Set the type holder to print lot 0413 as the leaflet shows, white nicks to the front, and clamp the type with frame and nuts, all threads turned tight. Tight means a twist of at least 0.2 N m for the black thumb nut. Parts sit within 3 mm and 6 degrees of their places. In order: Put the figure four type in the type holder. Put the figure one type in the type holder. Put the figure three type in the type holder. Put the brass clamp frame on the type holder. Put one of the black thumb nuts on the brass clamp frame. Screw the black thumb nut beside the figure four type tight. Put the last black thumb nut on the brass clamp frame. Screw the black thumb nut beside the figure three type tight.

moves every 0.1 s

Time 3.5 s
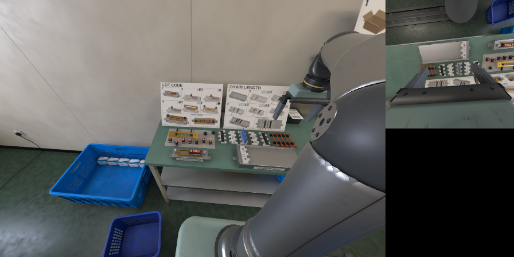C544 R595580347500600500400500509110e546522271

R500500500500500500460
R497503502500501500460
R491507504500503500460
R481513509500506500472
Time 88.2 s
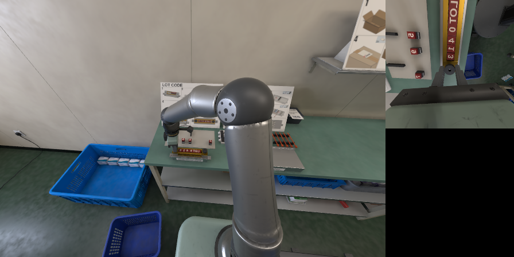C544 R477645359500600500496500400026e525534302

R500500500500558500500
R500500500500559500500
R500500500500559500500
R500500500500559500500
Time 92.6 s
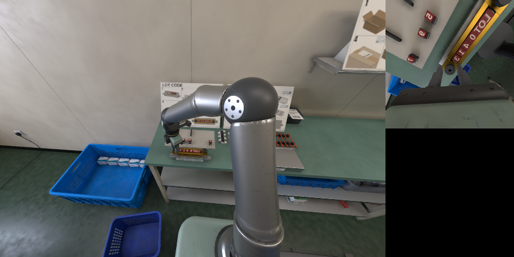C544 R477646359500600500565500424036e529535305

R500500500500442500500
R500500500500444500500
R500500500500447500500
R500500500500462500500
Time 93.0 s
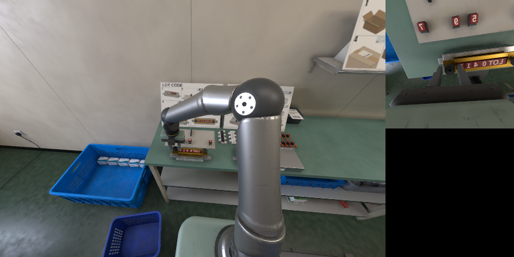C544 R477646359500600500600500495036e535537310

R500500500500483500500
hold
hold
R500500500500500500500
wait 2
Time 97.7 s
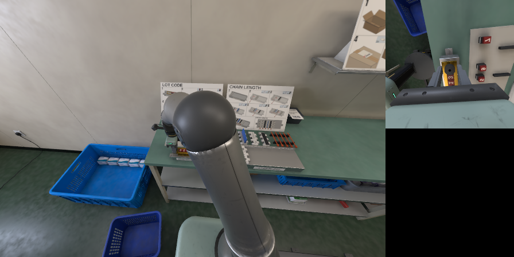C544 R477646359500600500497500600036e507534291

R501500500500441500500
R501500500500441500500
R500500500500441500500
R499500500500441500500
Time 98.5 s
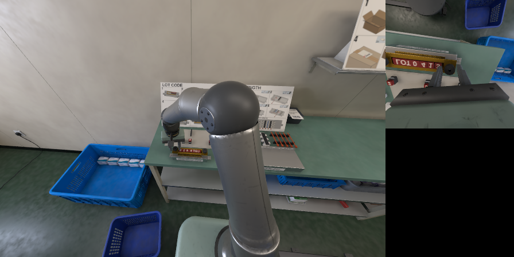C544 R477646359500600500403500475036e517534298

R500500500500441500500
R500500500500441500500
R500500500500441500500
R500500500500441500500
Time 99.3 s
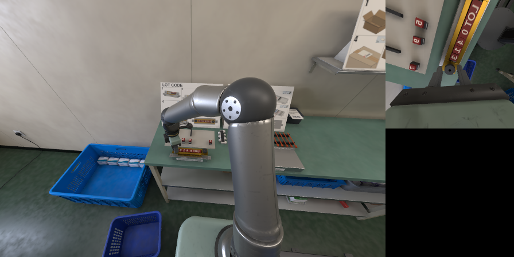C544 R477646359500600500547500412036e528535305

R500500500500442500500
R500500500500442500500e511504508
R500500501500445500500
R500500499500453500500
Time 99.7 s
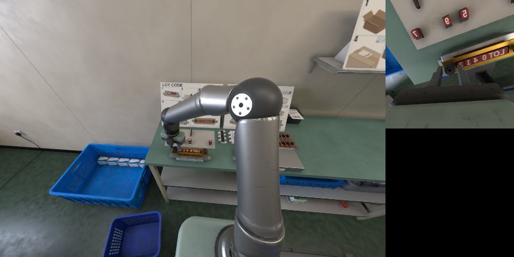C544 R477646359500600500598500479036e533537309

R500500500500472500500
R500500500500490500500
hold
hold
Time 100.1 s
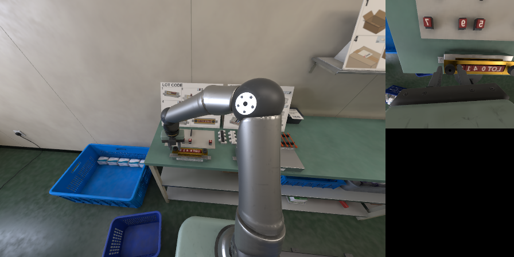C544 R477646359500600500600500504036e535538310

R500500500500501500464
hold
hold
hold
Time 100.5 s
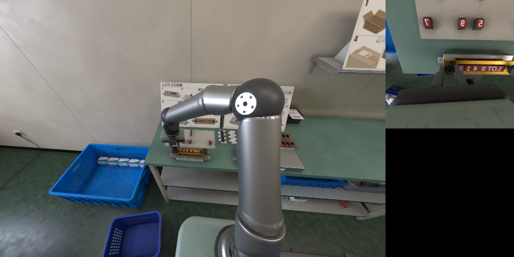C544 R477646359500600500600500503024e535538310

R500500500500503500500
R500500500500520500500
R500500500500540500500
R500500500500552500500
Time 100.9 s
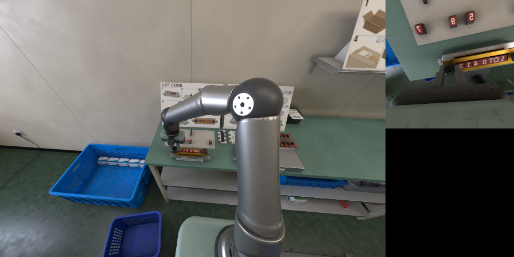C544 R477646359500600500596500473024e533537309

R500500500500557500500
R500500500500558500500
R500500500500558500500
R500500500500559500500
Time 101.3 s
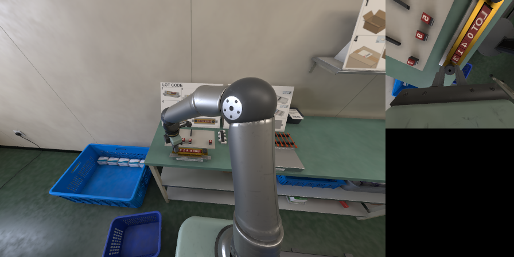C544 R477646359500600500540500409024e527535305

R499500500500559500500
R499500500500559500500
R500500500500559500500
R500500500500559500500
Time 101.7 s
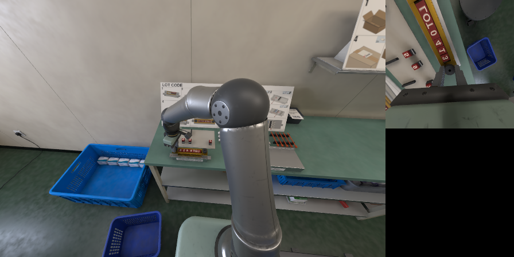C544 R477646359500600500453500412024e522534301

R500500500500558500500
R500500500500558500500
R500500501500559500500
R500500501500559500500
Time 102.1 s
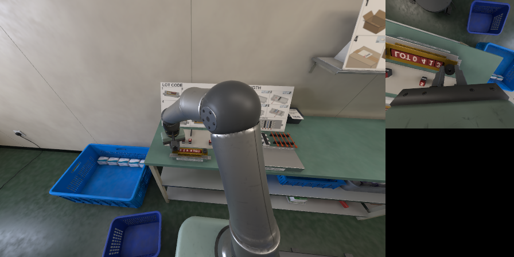C544 R477646359500600500402500481024e517534298

R500500501500559500500
R500500501500559500500
R500500501500559500500
R500500501500559500500
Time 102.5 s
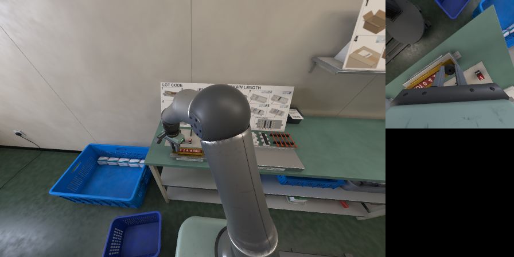C544 R477646359500600500424500565024e512534295

R500500500500559500500
R500500500500558500500
R500500500500558500500
R500500500500555500500
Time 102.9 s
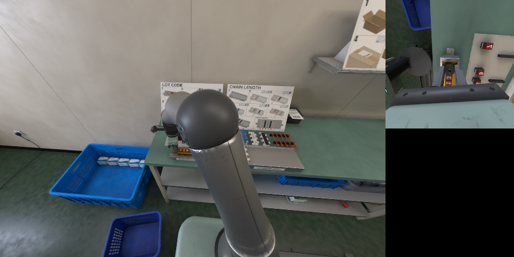C544 R477646359500600500503500600024e507535291

R500500500500547500500
R500500500500528500500
R500500500500510500500
hold
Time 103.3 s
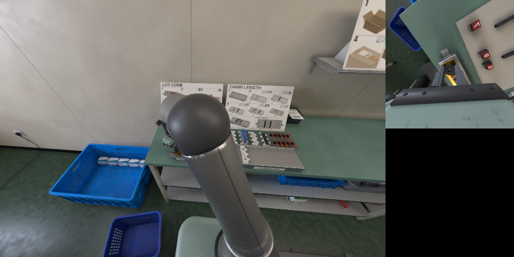C544 R477646359500600500547500588024e504535290

hold
R500500500500499500511
hold
hold
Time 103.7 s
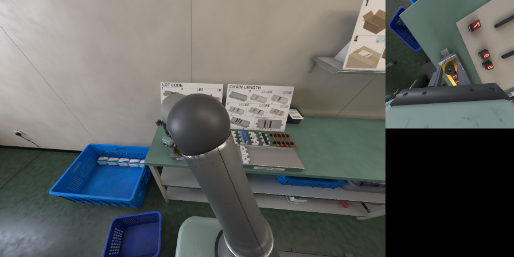C544 R477646359500600500547500588035e504535290

hold
R500500500500497500500
R500500500500480500500
R501500500500461500500
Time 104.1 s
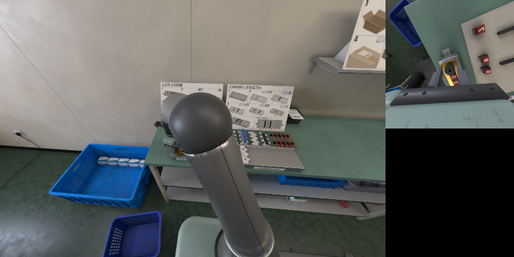C544 R477646359500600500527500596035e505535290

R501500500500449500500
R500500500500444500500
R500500500500443500500
R500500500500442500500
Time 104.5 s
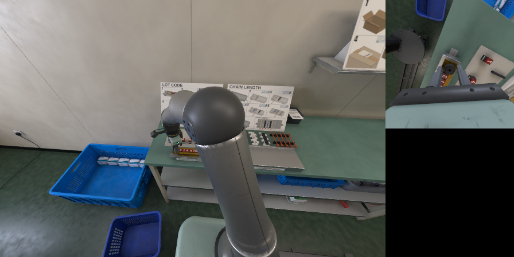C544 R477646359500600500455500589035e510534293

R500500500500442500500
R500500500500442500500
R500500500500442500500
R500500500500442500500
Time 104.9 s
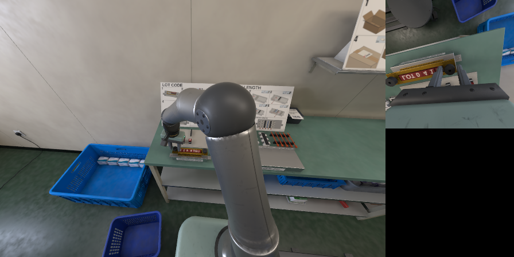C544 R477646359500600500401500511035e515534297

R500500500500442500500e507500505
R500500500500442500500
R499500500500442500500
R500500500500442500500
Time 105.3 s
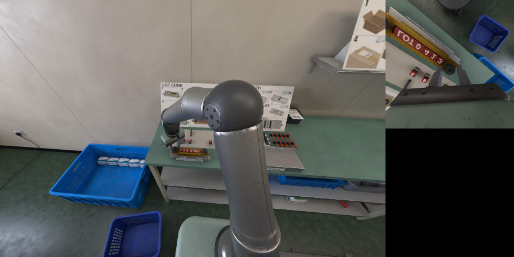C544 R477646359500600500429500430035e519534299

R500500500500442500500
R500500500500442500500
R500501500500442500500
R500501500500443500500
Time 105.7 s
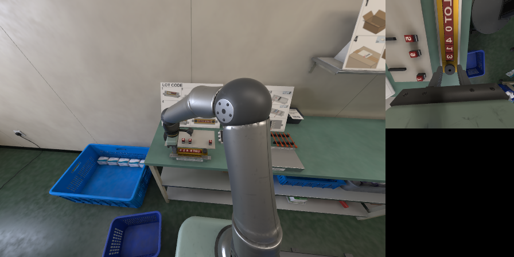C544 R477646359500600500509500400035e524535303

R500500500500443500500
R500499500501443500500
R500500500500446500500
R500500500500453500500
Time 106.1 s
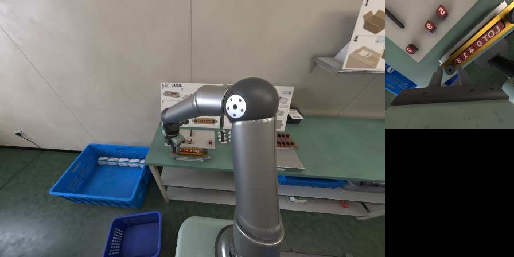C544 R477646359500600500580500440035e530536307

R500500500500472500500
R500500499500491500500
hold
hold
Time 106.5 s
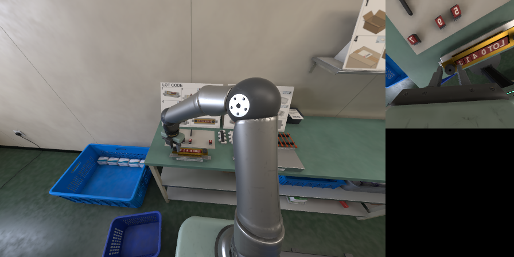C544 R477646359500600500589500454035e531537308

R501500500500501500465
hold
R500500500500500500500
hold
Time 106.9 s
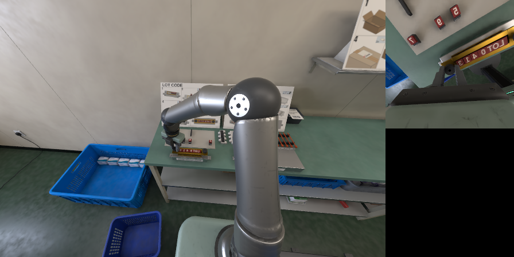C544 R477646359500600500589500454024e532537308

R500500500500503500500
R500500500500519500500
R500500500500538500500
R500500500500549500500
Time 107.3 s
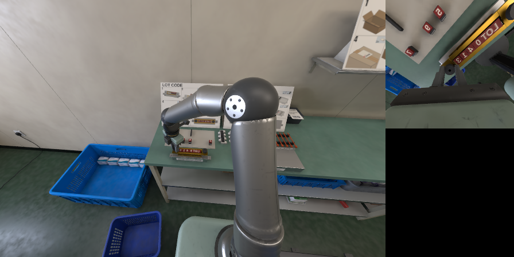C544 R477646359500600500564500423024e530536306

R500500500500554500500
R500500500500556500500
R500500500500557500500
R500500500500556500500
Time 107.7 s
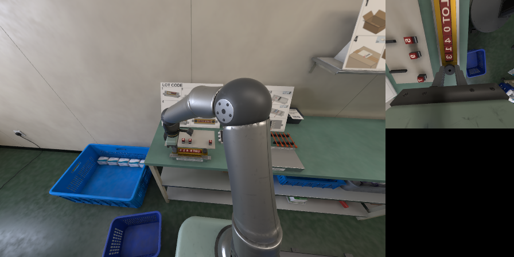C544 R477646359500600500484500401024e524535303

R500500500500556500500
R500500500500557500500
R500500500500557500500
R500500500500556500500
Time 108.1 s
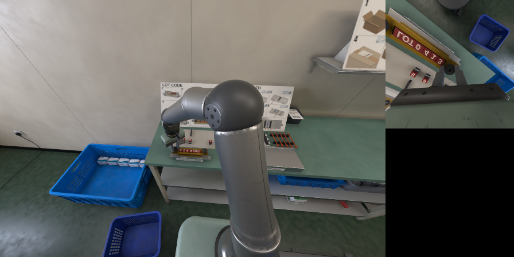C544 R477646359500600500415500448024e519534299

R500500500500556500500
R500500500500556500500
R500500500500556500500
R500500500500557500500
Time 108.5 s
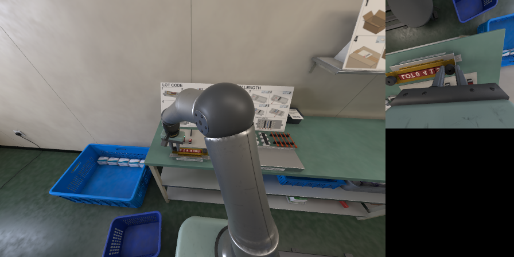C544 R477646359500600500405500530024e515534296

R500500500500557500500
R500500500500556500500
R500500500500555500500
R500500500500554500500
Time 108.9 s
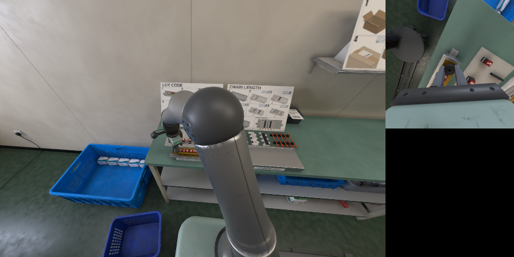C544 R477646359500600500460500592024e510534293

R500500500500551500500
R500500500500545500500
R500500500500539500500
R500500500500532500500
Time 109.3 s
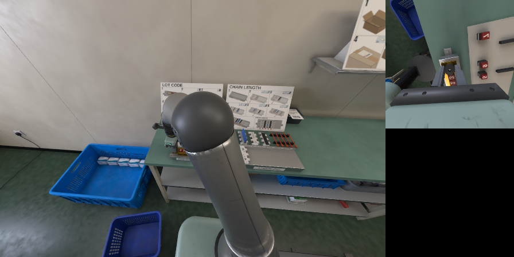C544 R477646359500600500524500597024e505535291

R500500500500525500500
R500500500500515500500
hold
hold
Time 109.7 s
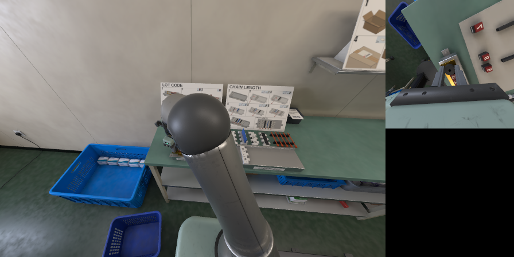C544 R477646359500600500541500591024e504535290

R500500500500506500500
R500500500500511500500
R500500500500509500500
hold
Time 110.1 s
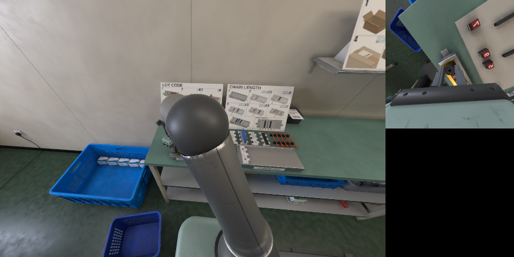C544 R477646359500600500549500587024e503535290

hold
R500500500500501500540
R500500500500501500540
R500500500500501500538
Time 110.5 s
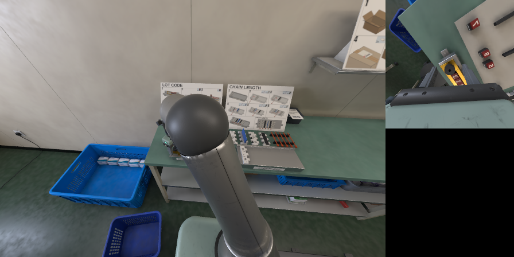C544 R477646359500600500550500587064e503535290

hold
hold
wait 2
R500495500
R500488500
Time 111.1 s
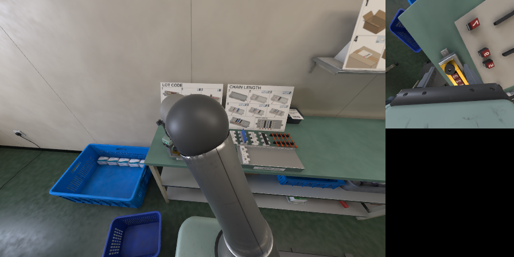C544 R477645359500600500550500586070e504535289

R500477500
R500469500
R500465500
R500465500
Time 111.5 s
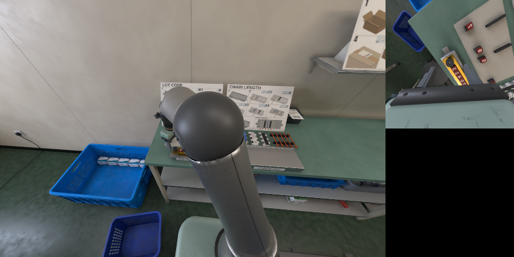C544 R477633359500600500550500586070e508532285

R500470500
R500477500
R500484500
R500491500
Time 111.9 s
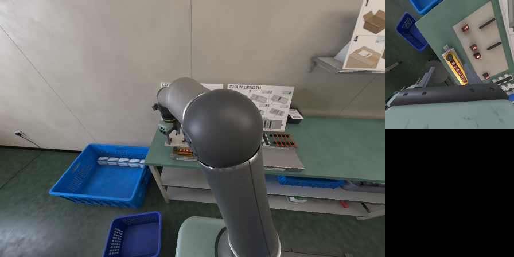C544 R477622359500600500550500586070e511529282

R500496500
hold
hold
hold
